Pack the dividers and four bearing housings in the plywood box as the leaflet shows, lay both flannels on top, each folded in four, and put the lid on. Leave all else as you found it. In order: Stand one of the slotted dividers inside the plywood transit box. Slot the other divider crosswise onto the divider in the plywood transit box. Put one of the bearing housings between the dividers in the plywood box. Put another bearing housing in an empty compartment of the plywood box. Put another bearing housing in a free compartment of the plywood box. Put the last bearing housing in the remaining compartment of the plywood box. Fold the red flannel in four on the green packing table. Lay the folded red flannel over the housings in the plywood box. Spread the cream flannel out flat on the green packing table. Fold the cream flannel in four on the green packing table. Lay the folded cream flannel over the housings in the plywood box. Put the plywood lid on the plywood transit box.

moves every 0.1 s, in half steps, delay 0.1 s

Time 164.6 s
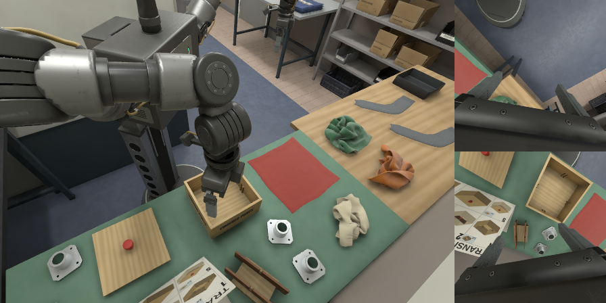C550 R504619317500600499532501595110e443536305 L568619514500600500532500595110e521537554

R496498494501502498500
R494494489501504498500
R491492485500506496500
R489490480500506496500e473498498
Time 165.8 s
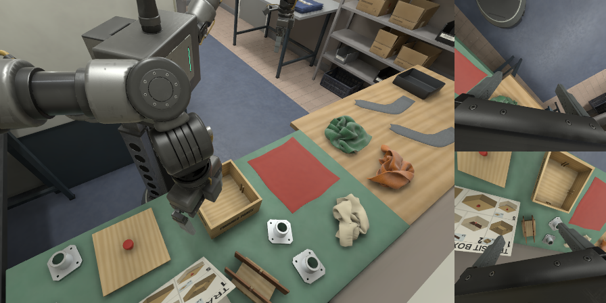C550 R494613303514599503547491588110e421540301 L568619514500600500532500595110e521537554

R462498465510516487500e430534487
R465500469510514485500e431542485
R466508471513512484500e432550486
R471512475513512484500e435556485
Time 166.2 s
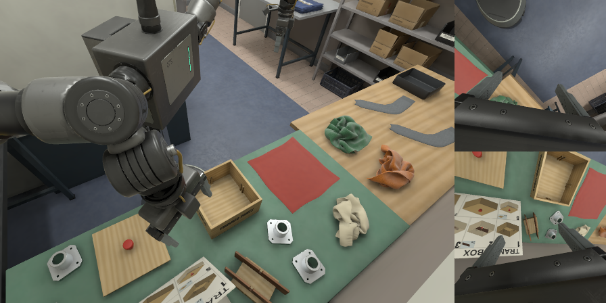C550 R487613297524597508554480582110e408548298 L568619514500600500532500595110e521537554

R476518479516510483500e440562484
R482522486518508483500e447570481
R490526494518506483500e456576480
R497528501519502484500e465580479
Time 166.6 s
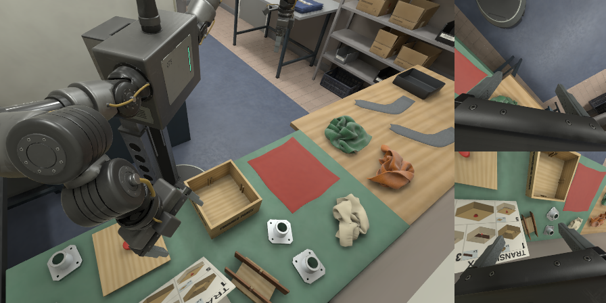C550 R483617294535592517555465576110e398561295 L568619514500600500532500595110e521537554

R508530507518500481500
R518530514520496482500
R529528520518494481500e500582478
R534526527518490483500e513578477
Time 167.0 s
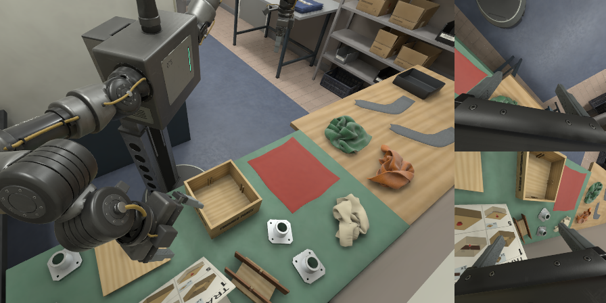C550 R485622296544585527550451572110e394573292 L568619514500600500532500595110e521537554

R544524535515486484500e528580474
R553520541514484486500e541572473
R557516547513482488500e551564475
R561514553513482490500e558554478
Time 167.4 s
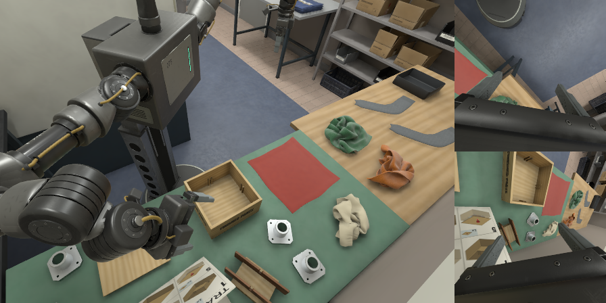C550 R495627303550576541537438570110e401590286 L568619514500600500532500595110e521537554

R559516556510482496500e566546481
R558520560511484500500e574532482 Le500496500
R553522560508484507500e579518487
R547526560506486513500e581506487
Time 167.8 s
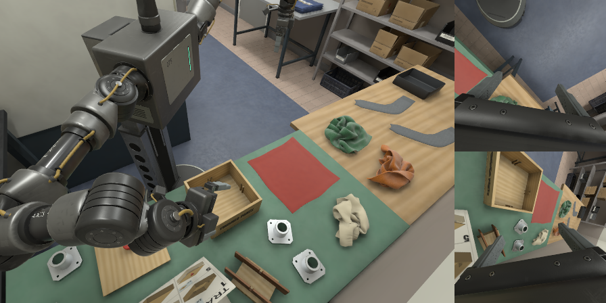C550 R504630313546573551529433569110e411596284 L568619514500600500532500595110e521537554

R541528558501488518500e583494492
R536528555496490520500e583484497
R529526546491490522500e582470499
R524522538488492523500e577460501
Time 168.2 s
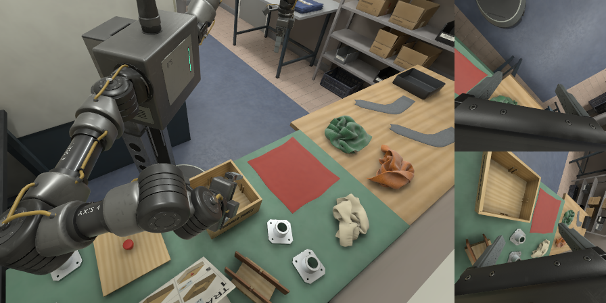C550 R512635323534577554531437571110e426596282 L568619514500600500532500595110e521537554

R517518526487494523500e569450506
R512514518482496523500e565448509
R508510507478498521500e558442512
R503506497475502520500e550438516
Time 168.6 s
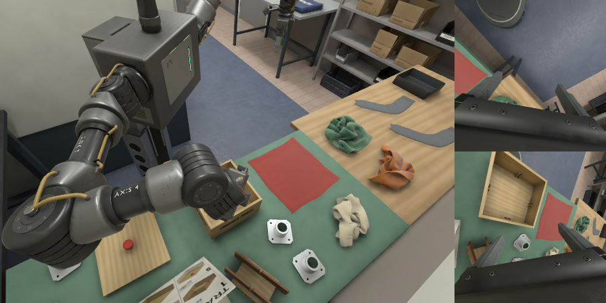C550 R515639328518587546538451579110e443585284 L568619514500600500532500595110e521537554

R501502487474504517500e539428520
R497496481474504516500e534430522
R495492474474506516500e528432522
R493490469475508514500e523436524
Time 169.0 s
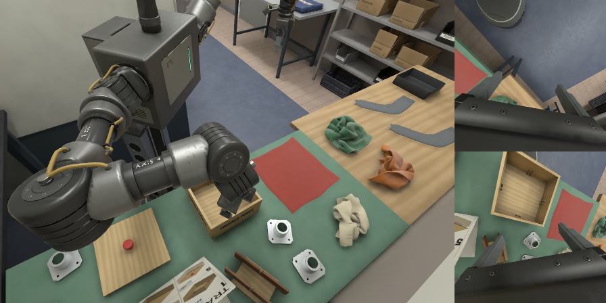C550 R515638325509595530544469584110e450572288 L568619514500600500532500595110e521537554

R491486464476510512500e516440524
R489484463477510510500e510442523
R489480463477510508500e508448523
R488482465478510506500e504450523
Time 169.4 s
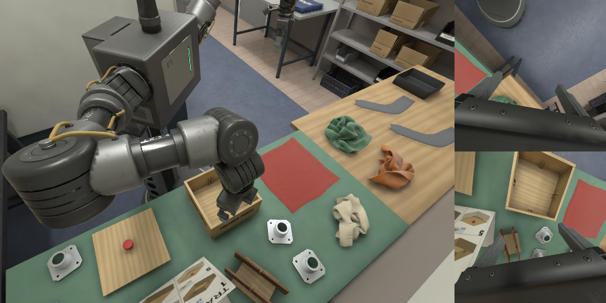C550 R514636319504599516551485585110e452561292 L568619514500600500532500595110e521537554

R488482465480510507500e502454522
R489482470483508506500e501460520
R489482474487508506500e500468515
R491486479490506503500e497476512
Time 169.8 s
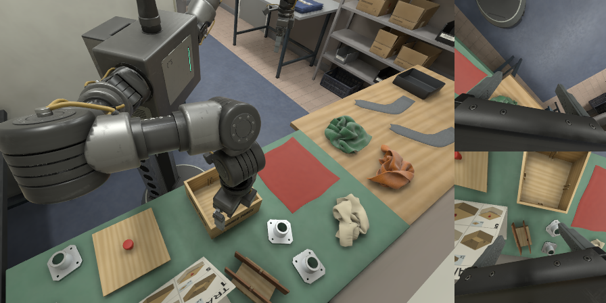C550 R512633313501600505556495583110e452555295 L568619514500600500532500595110e521537554

R493490484493506501500e498480510
R496494490493502501500
R498496495
R499498497
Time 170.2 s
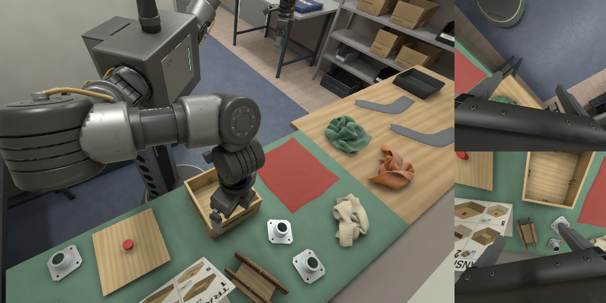C550 R511631310500600500558500581110e452551297 L568619514500600500532500595110e521537554

hold
hold
hold
R505514493500502500460 L492502493500510500500
R513532488500502500460 L483506482500522500500
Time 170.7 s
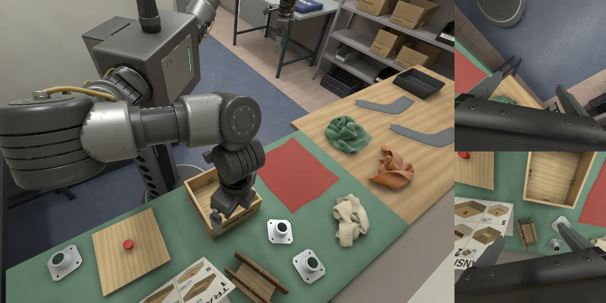C550 R510631310500600500558500581110e452551297 L568619514500600500532500595110e521537554

R524558477500500500460 L473512470500538500500
R532576468501500498460 L466516461500546500500
R537592461501500498460 L463516459500550500500
R541598458501500498460 L464514462500546500500
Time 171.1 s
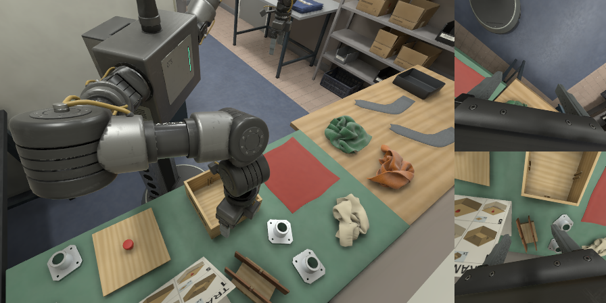C550 R515642306500600500559500581068e458558295 L563621508500600500554500584110e521536553

R542598459500500500467e547566491 L473510472500536500500
R542598459e545576490 L480508481500526500500
R542596461e544580492 L491506490
R541594463e541582495
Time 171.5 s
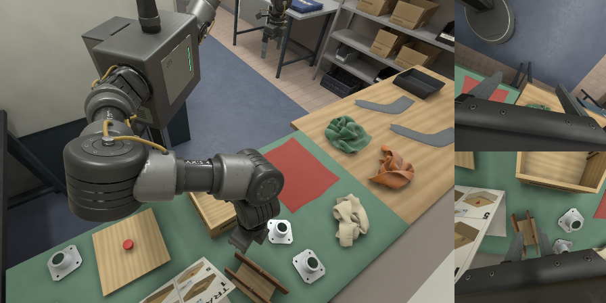C550 R522658299499600500559500581028e465568294 L559623503500600500570500571110e522536552

R538584466
R531572472501500498500
R523552479
R514534486
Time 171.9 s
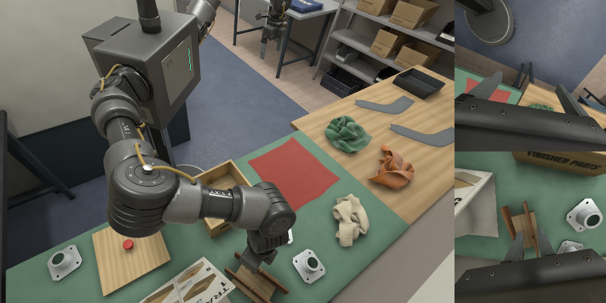C550 R529674292499600500559500581028e473581294 L558623503500600500572500570110e522536551

R507516494
R503506497
hold
hold
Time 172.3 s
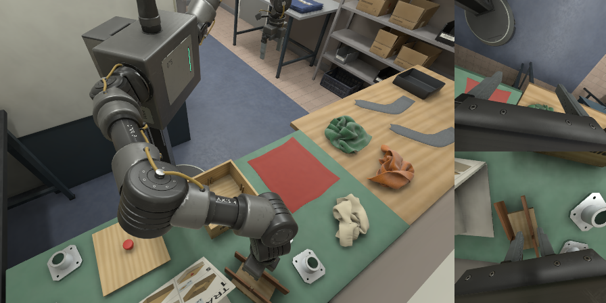C550 R531679290500600501559499581028e475584295 L558623503500600500572500570110e522536551

hold
R500512500
R499526502
R499542502e503536497
R499546502e501544496
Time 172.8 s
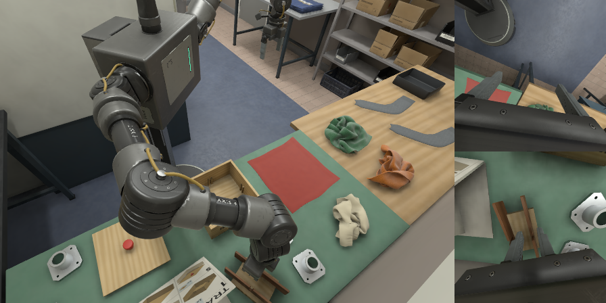C550 R531682291500600500559500581028e476587295 L558623503500600500571500570110e522536551

R497542501e500538496
R497530501e499526497
R500514500e499510497
L497500501
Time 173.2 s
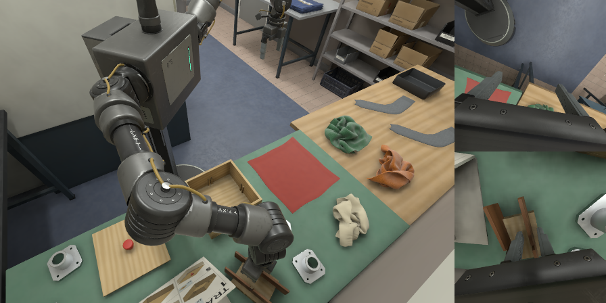C550 R530688291500600501559500581028e476592294 L558623503500600500571500570110e522535551

hold
hold
L500500500
R500500500500500500472
hold
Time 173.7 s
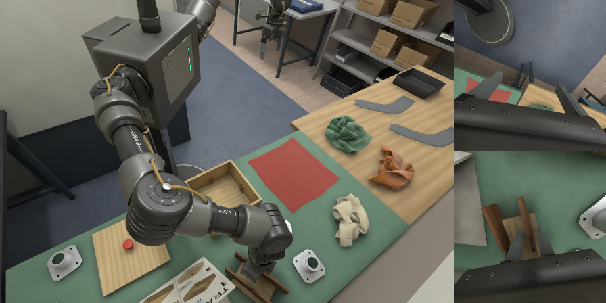C550 R530689291500600500559500581028e476592294 L558623503500600500571500570110e522536551

hold
hold
hold
hold
R500488500 L500500500500508500500
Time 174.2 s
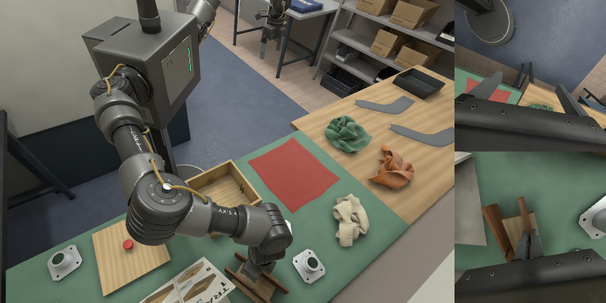C550 R530689291500600500559500581005e476592294 L558623503500600500571500570110e522536551

R500470500 L500500500500520500500
R499442504 L500500500500534500500
R496420509 L500500500500546500500
R495416517500486500500 L499500502500556500500
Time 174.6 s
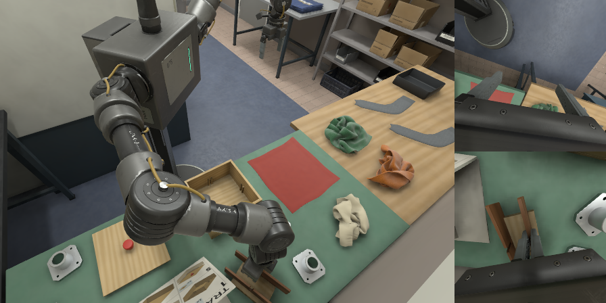C550 R530682291500600500559499581005e474588293 L558623503500600500581500559110e522535551

R494436526500464500500 L499500502500560500500e501504503
R491460533500446500500 L500500500500560500500
R490474541500438500500e495470502 L500500500500560500500
R490480546500436500500 L500498500500560500500
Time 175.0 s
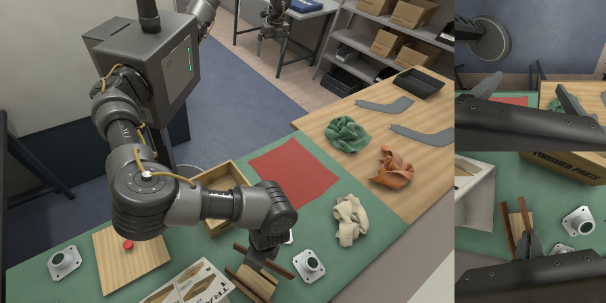C550 R529672295501600500542499591005e472583293 L558623503500600500596500529110e522536552

R489480548500436500500 L498498499500560500500
R489480548500438500500 L498500499500560500500
R488480547500438500500 L500500500500560500500
R488482547500436500500 L500500500500560500500
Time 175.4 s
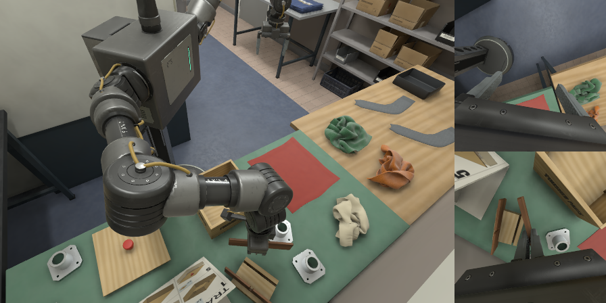C550 R527668304500600500503500600005e471578294 L558623503500600500600500490110e522535551

R486484546500436500500e500478506 L500500500500560500500
R485484548500436500500 L500500500500560500500
R483484547500436500500 L499500502500556500500
R481486548500436500500 L499498502500548500500
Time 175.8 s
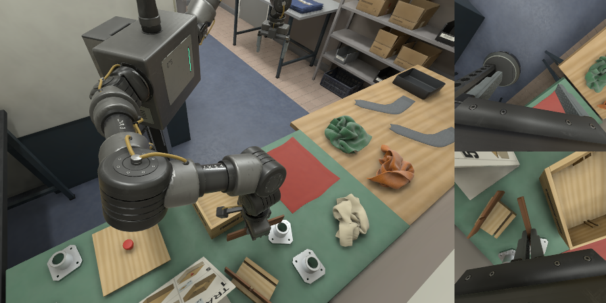C550 R525665314501600500458500591005e471574295 L558623503500600500586500449110e521534551

R479490547500436500500 L500500500500536500500
R479492547500438500500 L500500500500522500500
R477494547500438500500e502484505
R477494547500436500500e505482509
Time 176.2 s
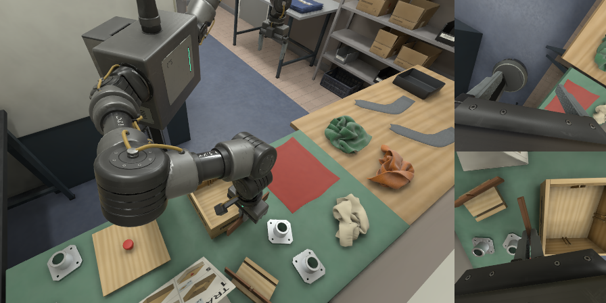C550 R521663321501600500428500570005e471572295 L558623503500600500573500432110e521534550

R473494545500436500500
R474496543500436500500
R475498540500438500500
R475498540502436501500
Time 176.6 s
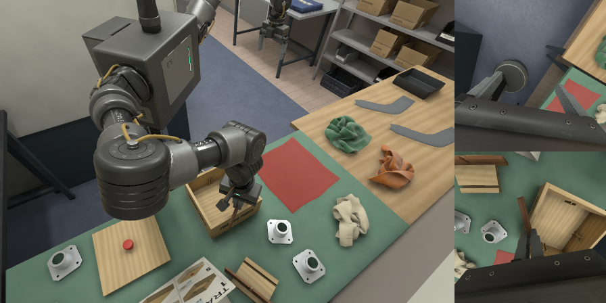C550 R517662330501600500406501535005e471569296 L558623503500600500573500431110e521534551

R475498540502438501500
R472498543500438500500e511488511
R468500547500440500500
R469500544500448500500
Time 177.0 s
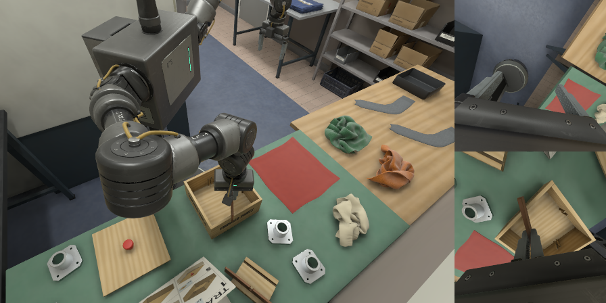C550 R511662338501600500401501490005e473567298 L558623503500600500573500432110e521534551

R476500531500462500500 L500500500
R487500516500476500500
R493500506
hold
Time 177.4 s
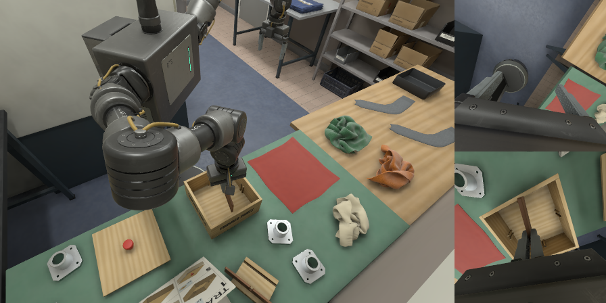C550 R508662344501600500405501468005e475567299 L558623503500600500573500432110e521534551

hold
hold
hold
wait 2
R500516504
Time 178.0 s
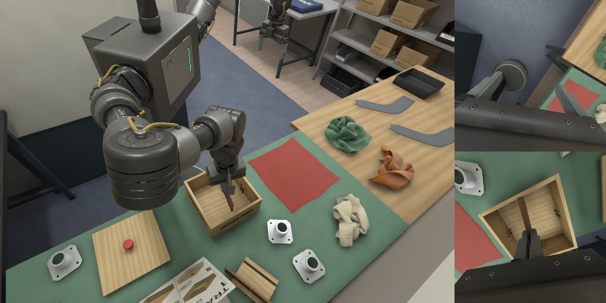C550 R507662344501600500406501467005e475567299 L558623503500600500573500432110e521534550

R499532508
R499546508500494500500
R502548505500486500500
R506548502500474500500
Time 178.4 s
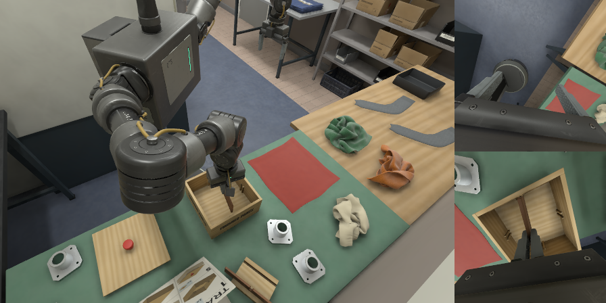C550 R507667345501600500406501465005e477570299 L558623503500600500573500432110e521534551

R506544502500468500500
R504538501500474500500e516520504
R503534503500486500500
R502532501
